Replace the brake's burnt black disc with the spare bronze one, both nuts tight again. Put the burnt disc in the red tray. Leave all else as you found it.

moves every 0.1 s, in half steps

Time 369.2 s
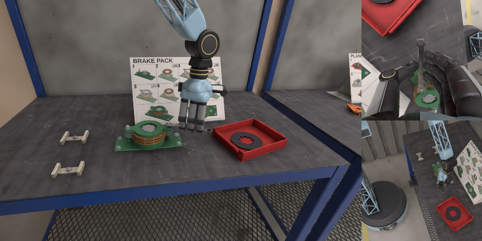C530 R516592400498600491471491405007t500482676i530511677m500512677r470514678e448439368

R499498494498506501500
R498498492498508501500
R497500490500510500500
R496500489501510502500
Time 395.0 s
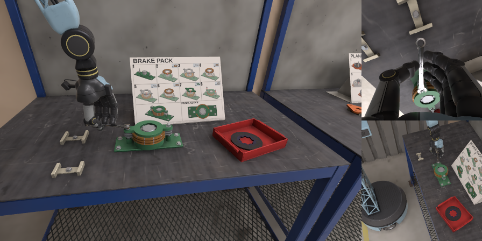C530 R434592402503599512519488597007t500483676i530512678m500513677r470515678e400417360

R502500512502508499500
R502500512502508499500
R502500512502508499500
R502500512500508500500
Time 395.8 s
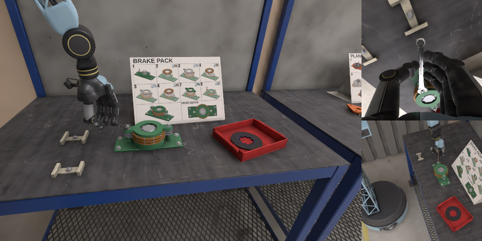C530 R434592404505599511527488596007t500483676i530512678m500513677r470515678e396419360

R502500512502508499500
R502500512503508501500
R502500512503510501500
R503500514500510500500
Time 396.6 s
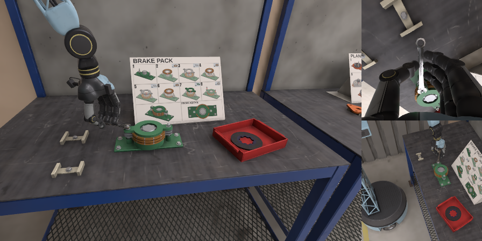C530 R434593406506599511533488593007t500483676i530512677m500513677r470515677e392422359

R502500512502508499500
R503500514503510501500
hold
R503500510500506500500
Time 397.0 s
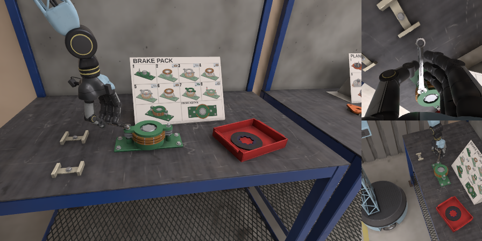C530 R435593406506599511537487592007t500483676i530512677m500513677r470515677e392422359

hold
hold
hold
R503500510
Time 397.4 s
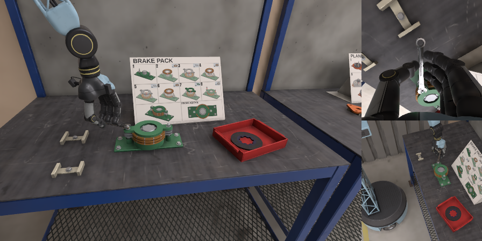C530 R435593406506599511537488592007t500483676i530512677m500513677r470515678e390423359

R504500511502506499500
R504500511502508499500
R503500514502510499500
R503500514503510501500
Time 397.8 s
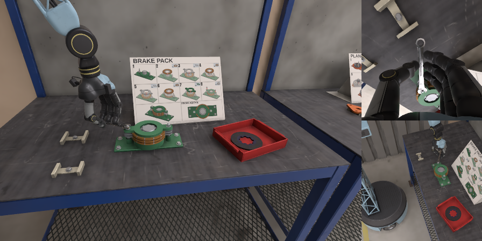C530 R435593407507599511540488591007t500483676i530512677m500513677r470515678e389424359

R505500513503510501500
R505500513502508499500
R505500513500508500500
R505500513500510500500
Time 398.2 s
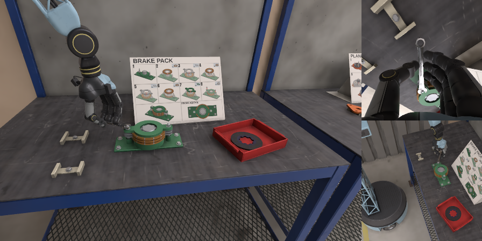C530 R435593408507599510544488589007t500483676i530512677m500513677r470515678e388425359

R505500513502510499500
R505500513502508499500
R505500513502508499500i500499501
R505500513503508501500
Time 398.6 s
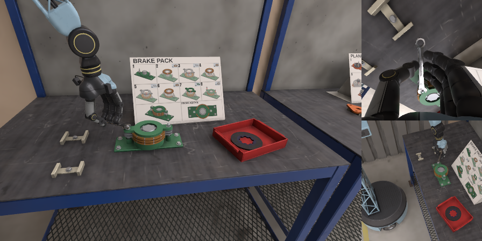C530 R435593409508599510547488588007t500483676i530512678m500513677r470515678e387426359

hold
hold
hold
R503500510502506499500
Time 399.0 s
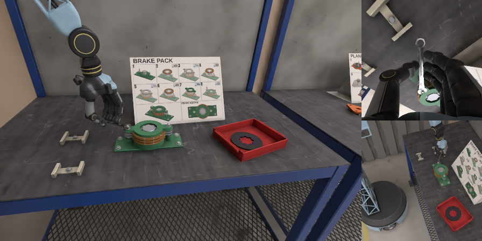C530 R435593409507599510548487587007t500483676i530512678m500513677r470515678e387426359

R504500511
R505500513500508500500
R505500513500508500500
R505500513502508499500
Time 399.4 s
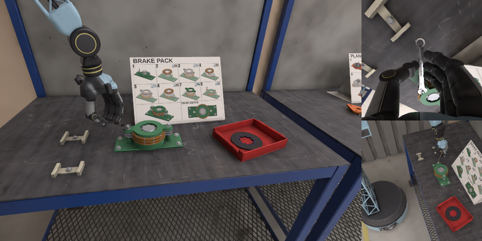C530 R436593410508599510550488586007t500482676i530512678m500513677r470515678e386427359

R505500513502508499500
R506498515502510499500
hold
R505500513502508499500
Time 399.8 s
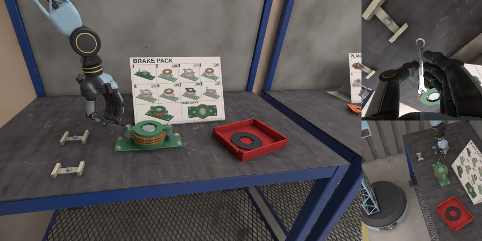C530 R436593410508599510553488584007t500482676i530512678m500513677r470515678e384428358

R506500510
hold
hold
hold
R505500513502506499500
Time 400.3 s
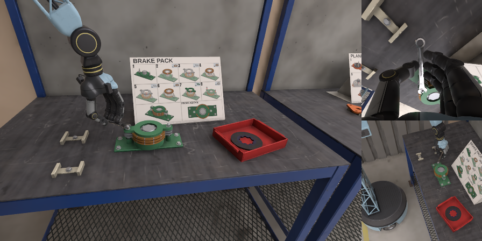C530 R436593410508599509554487583007t500482676i530512678m500513677r470515678e384428358

R505500513502508499500
R507500512502508499500
R507500512503508501500
R508500514503508501500
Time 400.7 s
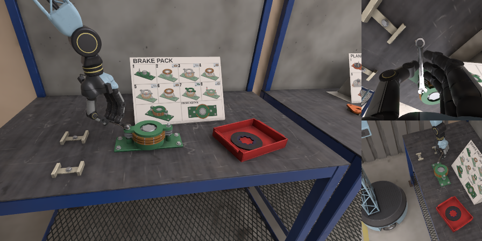C530 R437593411508599510557487581007t500482676i530512678m500513677r470515678e383429358

R508498514502508499500
R508500514502510499500
hold
R507500512
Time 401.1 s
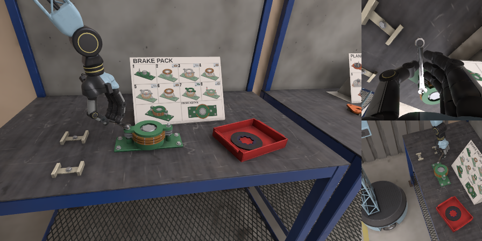C530 R437593412509599509559487579007t500482676i530512678m500513677r470515678e383430358

hold
Rt500527486i500499499m500491497
hold
hold
R506500510502506499500
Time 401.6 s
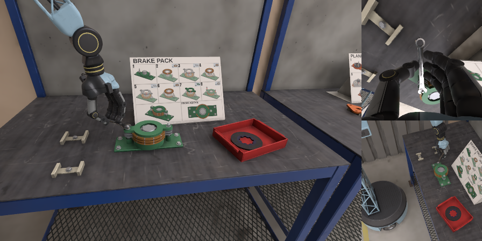C530 R437593412509599509559487579007t500482676i530512678m500513678r470515678e383430358

R507500512
R508500514502508499500
R508498514502508499500
R508498514502510499500
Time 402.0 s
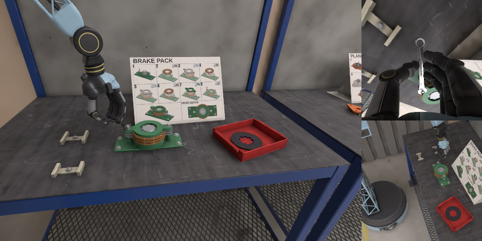C530 R437593412509599509562487578007t500482676i530512678m500513678r470515678e382431358

R508500514
R508500514502508499500e501506502
R508500514502508499500e504504503
hold
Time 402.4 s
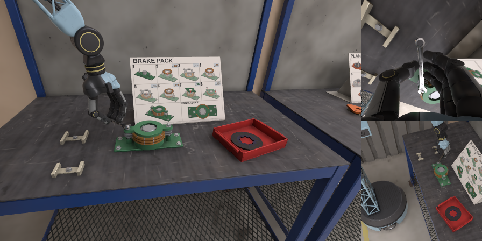C530 R438593413510599509564487576007t500482676i530512678m500513678r470515678e382431358

hold
R506498510
R507498512502506499500
R508498514502508499500
R508500514502508499500
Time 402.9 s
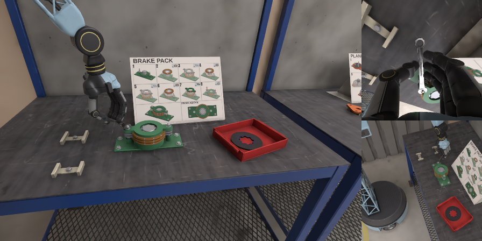C530 R438593413510599508566487574007t500482676i530511678m500513678r470515678e381432358

R511500515502508499500
R511500515502508499500
R510498513502508499500
hold
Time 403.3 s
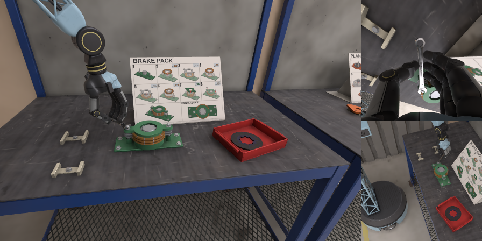C530 R438593414510599508568487572007t500482676i530511678m500513677r470515678e381433358

hold
hold
R507500512502506499500
R510500513502508499500
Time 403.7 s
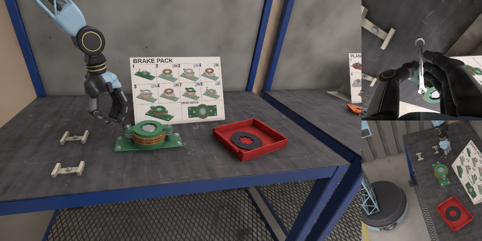C530 R439592414510599508569487572007t500482676i530511678m500513677r470515678e380433358

R510500513502508499500e485520497
R510500513502508499500e471532493
R510500513502508499500e459540489
R510500513502510499500e456550488
